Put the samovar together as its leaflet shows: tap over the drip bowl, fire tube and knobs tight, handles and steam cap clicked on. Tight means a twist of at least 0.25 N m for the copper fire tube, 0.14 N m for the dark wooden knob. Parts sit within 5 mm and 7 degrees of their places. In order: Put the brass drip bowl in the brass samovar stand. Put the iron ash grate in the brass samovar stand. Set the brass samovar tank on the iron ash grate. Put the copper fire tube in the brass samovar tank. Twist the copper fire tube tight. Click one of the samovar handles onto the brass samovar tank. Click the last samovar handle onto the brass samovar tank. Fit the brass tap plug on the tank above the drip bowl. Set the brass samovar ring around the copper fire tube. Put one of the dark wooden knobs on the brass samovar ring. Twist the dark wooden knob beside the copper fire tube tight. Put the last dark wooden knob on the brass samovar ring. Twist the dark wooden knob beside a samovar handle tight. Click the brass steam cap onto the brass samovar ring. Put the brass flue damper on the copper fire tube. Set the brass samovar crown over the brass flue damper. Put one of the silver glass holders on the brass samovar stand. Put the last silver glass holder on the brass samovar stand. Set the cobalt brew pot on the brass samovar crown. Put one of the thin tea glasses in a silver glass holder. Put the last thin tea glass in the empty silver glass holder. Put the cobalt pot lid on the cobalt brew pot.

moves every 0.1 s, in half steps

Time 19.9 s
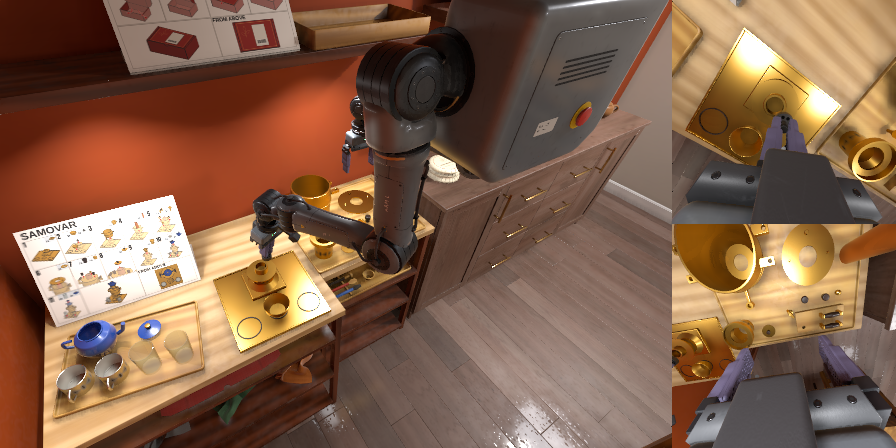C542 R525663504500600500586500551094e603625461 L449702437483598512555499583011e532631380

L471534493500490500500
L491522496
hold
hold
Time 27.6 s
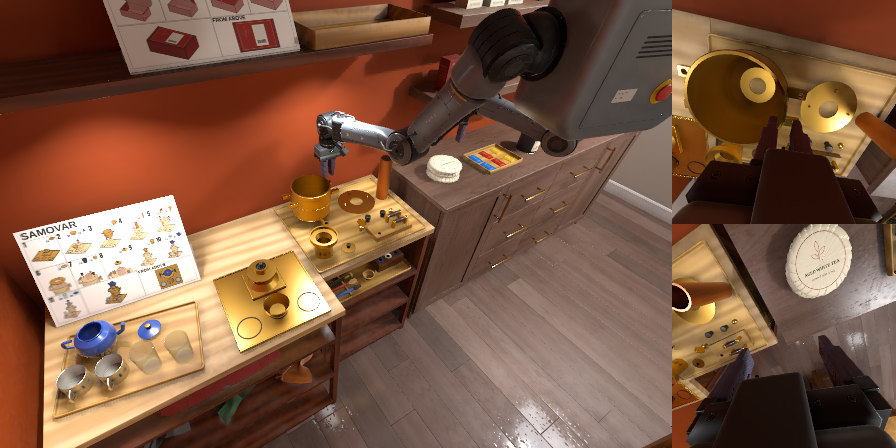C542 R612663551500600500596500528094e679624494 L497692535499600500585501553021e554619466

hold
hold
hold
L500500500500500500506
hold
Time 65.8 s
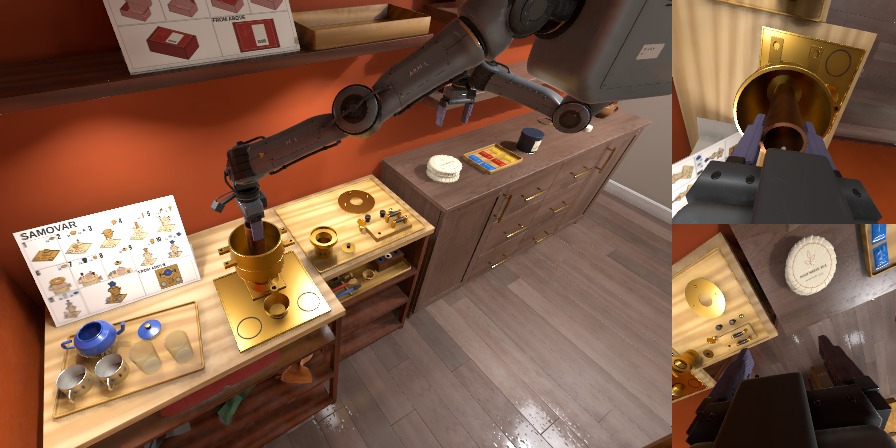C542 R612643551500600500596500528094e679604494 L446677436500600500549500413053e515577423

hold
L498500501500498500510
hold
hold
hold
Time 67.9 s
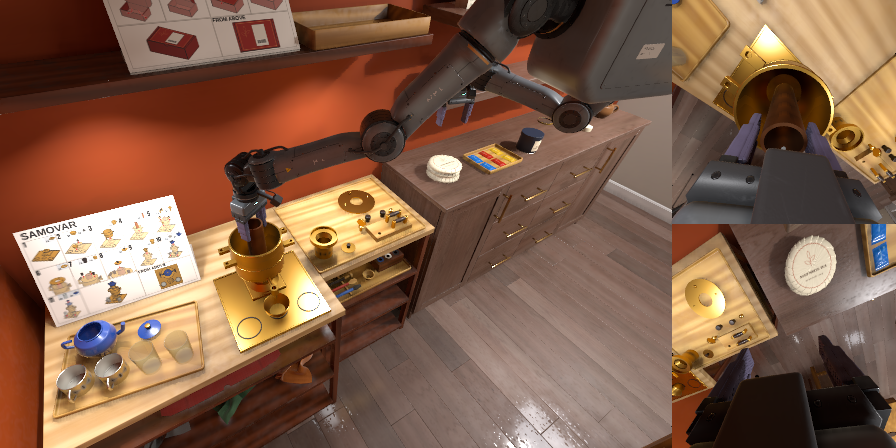C542 R612643551500600500596500528094e679604494 L446677436500600500538499592063e529593428

L500500500498394500500
L500500502500394502500
L500500500500394502500
L500500500498396500500
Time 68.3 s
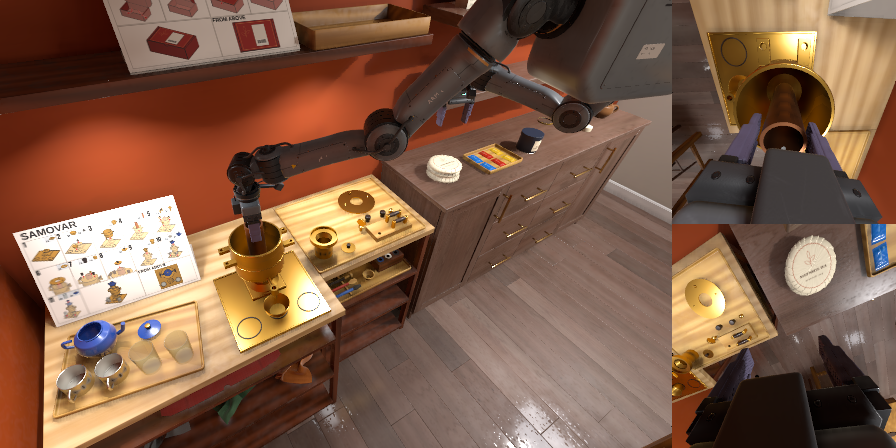C542 R612643551500600500596500528094e679604494 L446677436500600500459500591063e532595434

L498500500498396500500
L498500500500394500500
L500500500500394500500
L500498500498394500500
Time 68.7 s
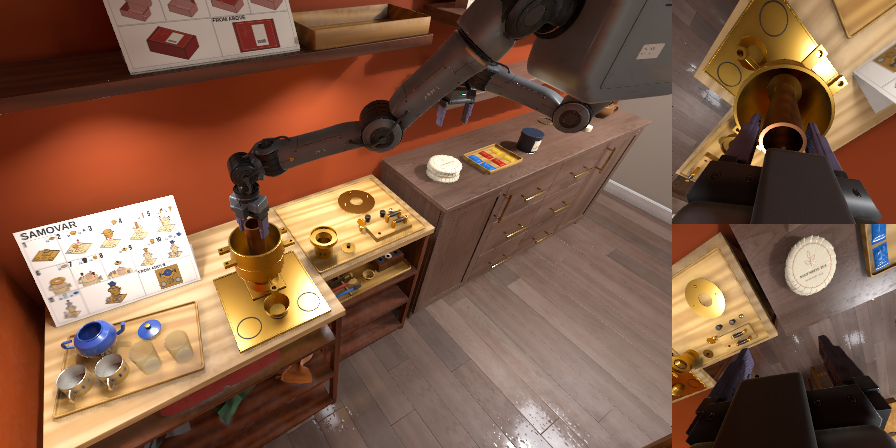C542 R612643551500600500596500528094e679604494 L445677436500600501405500532063e530593440

L500498500498394500500
L500500500500396500500
L500500500500396500500
L498498500498394500500
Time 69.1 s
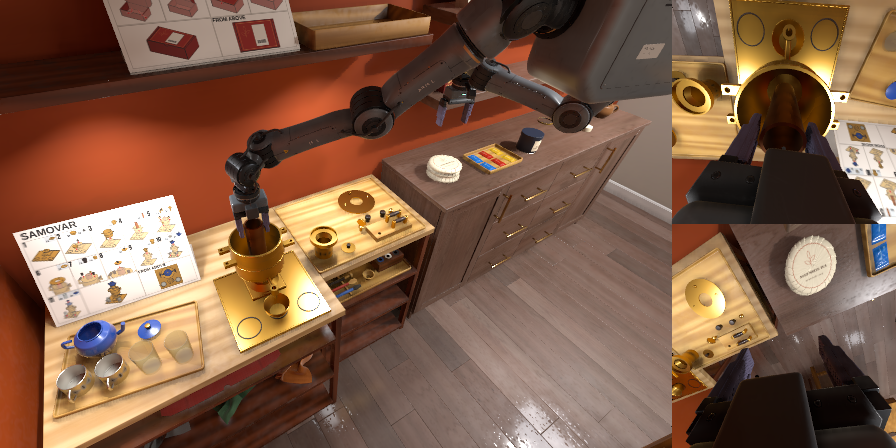C542 R612643551500600500596500528094e679604494 L446677436500600501412500453063e524587445

L500500500498394500500
L500500500500396500500
L500500500500396500500
L500498500500394500500
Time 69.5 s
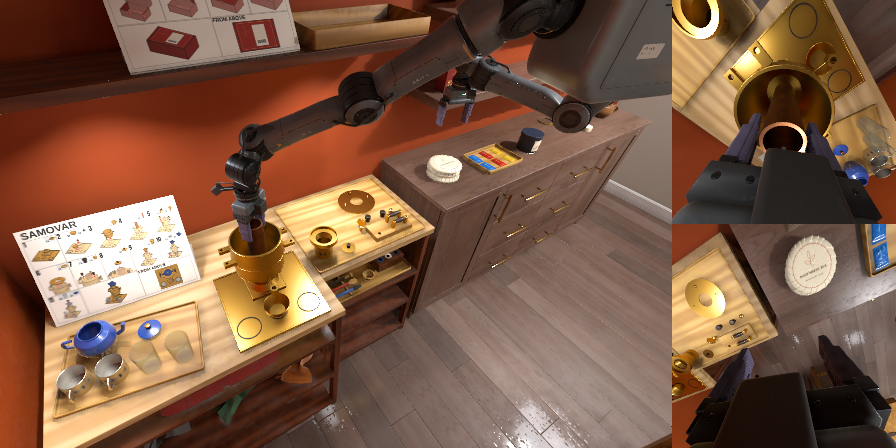C542 R612643551500600500596500528094e679604494 L445677436500600500474500403063e518580446

L500498502500394500500
L500500500500394498500
L500500500500398498500
L500498500498412500500
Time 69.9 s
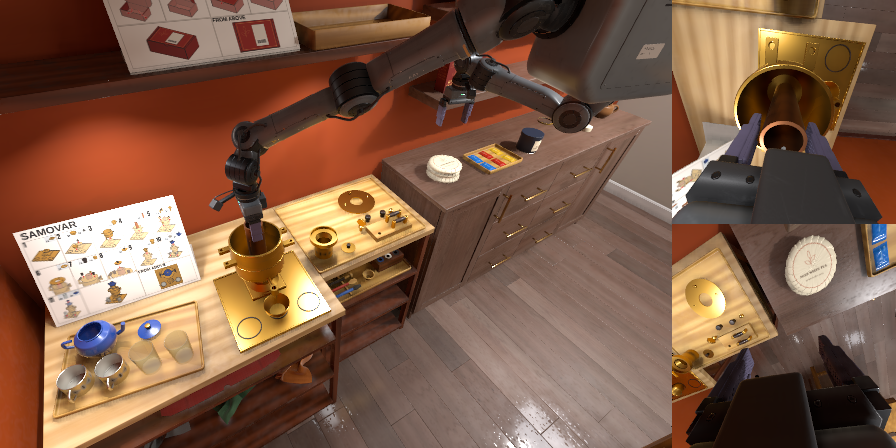C542 R612643551500600500596500528094e679604494 L445677436500600501543501410063e513574444

L500500502498434500500
L500500500500466500500
hold
hold
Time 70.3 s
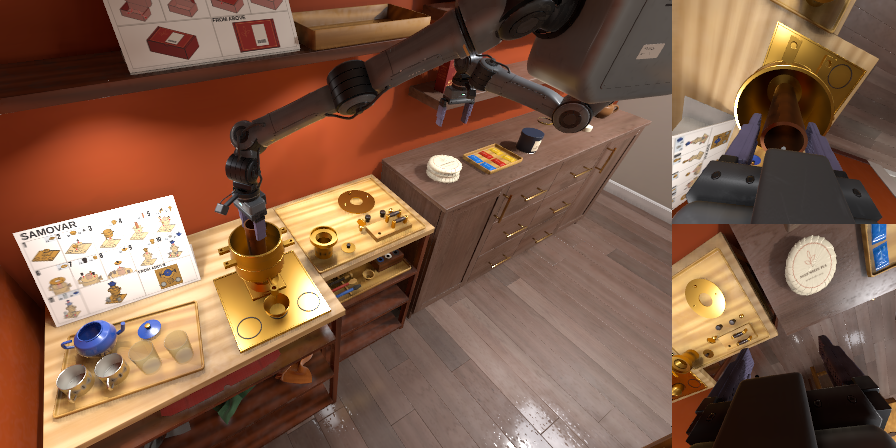C542 R612643551500600500596500528094e679604494 L446677436500600500569500427063e512572443

L500500500500500500500
hold
L500500500500500500479
hold
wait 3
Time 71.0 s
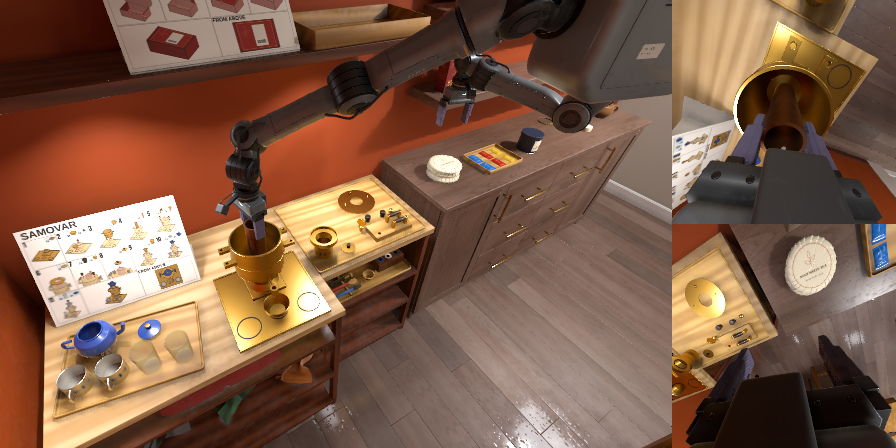C542 R612643551500600500596500528094e679604494 L446677436500600500569500427054e512572443

hold
L498500500500504500500
L498500500500516500500
L498500500500534500500e508512508
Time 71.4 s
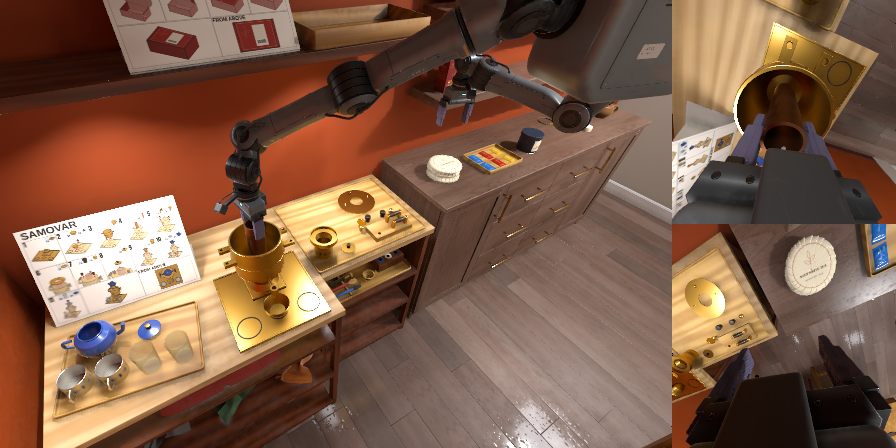C542 R612643551500600500596500528094e679604494 L446677436500600500562500422054e512572443

L498500500500566500500
L498500500500594500500
L498500500500606500500
L498500500500608500500
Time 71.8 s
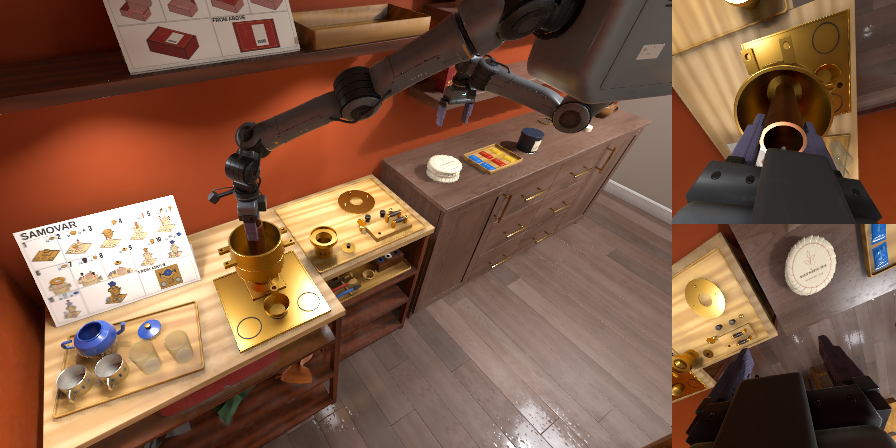C542 R612643551500600500596500528094e679604494 L446677436500600500496500400054e515577446

L498500500500606500500
L498500500500606500500
L498500500500608500500
L498500501500608500500
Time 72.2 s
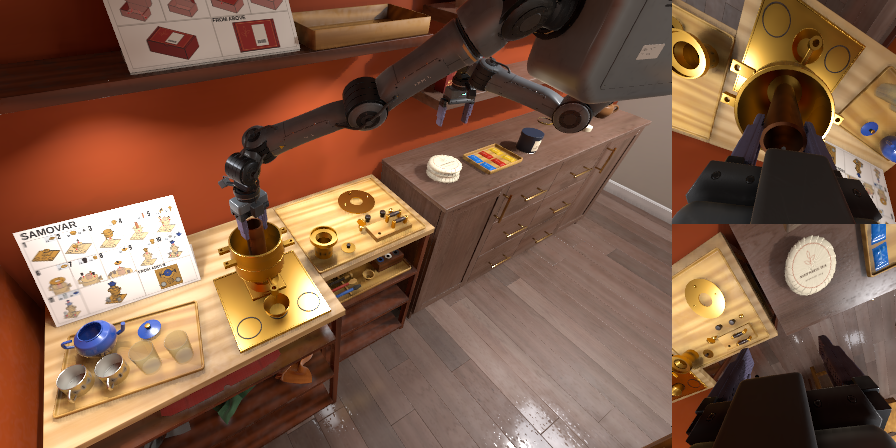C542 R612643551500600500596500528094e679604494 L446677436500600500424500435054e520582446

L498500501502606500500e534536488
L498500500502606500500
L498500500500606500500
L498500500500606500500
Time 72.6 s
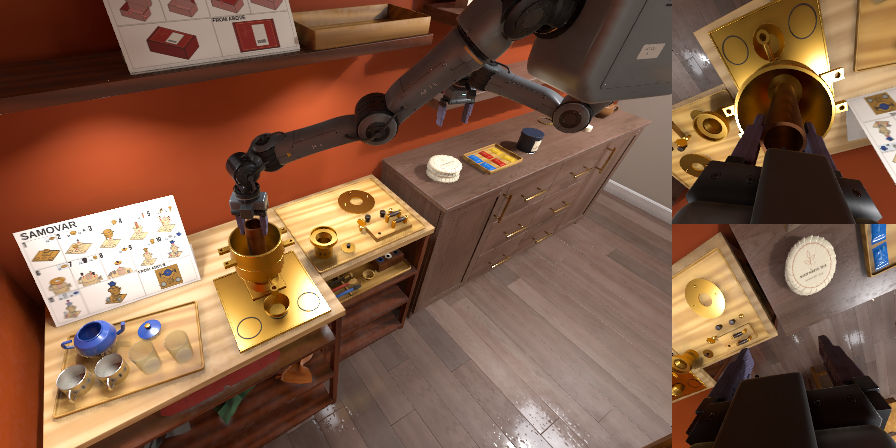C542 R612643551500600500596500528094e679604494 L446677436500600500401500511054e527590443

L498500500500606500500
L498500500500606500500
L498500500500606500500
L498500500500606500500
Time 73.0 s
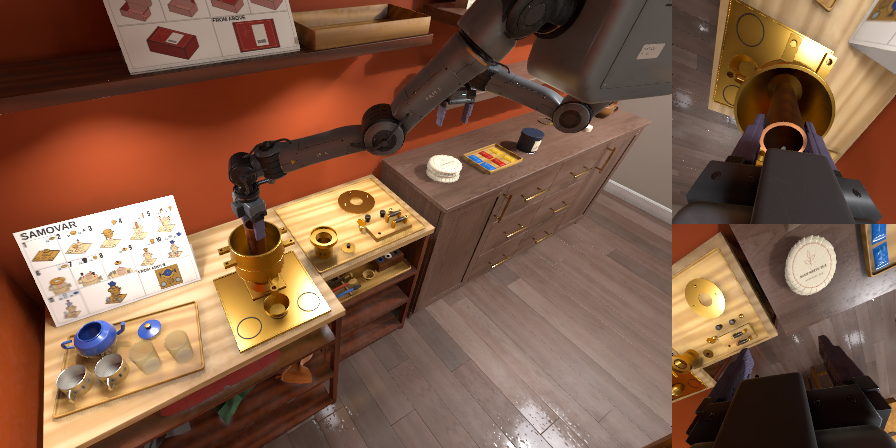C542 R612643551500600500596500528094e679604494 L446677436500600500440500580054e531594437

L498500500500606502500
L498500500500606502500
L498500500500606502500
L498500501500606500500
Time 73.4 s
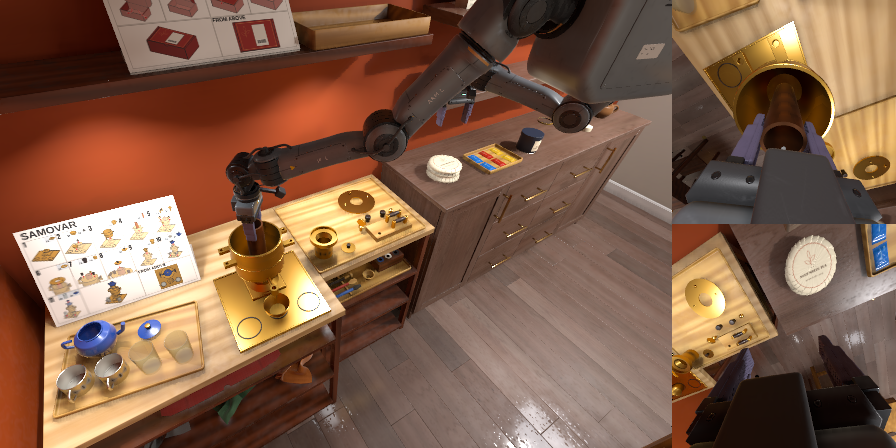C542 R612643551500600500596500528094e679604494 L446677436500600500518500598054e531594432

L498500500500606500500
L498500500500606500500
L498500500500606500500
L498500501500606500500
